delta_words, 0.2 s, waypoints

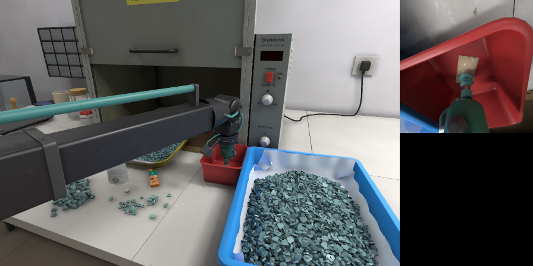R 73 364 607, 3 100 5, -91 1 42, 40. Camera 373, -1 37 93, 100 1 0

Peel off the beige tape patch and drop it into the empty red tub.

R right 5 down 3 away 12 tipaway 2 cw 1 tipright 1
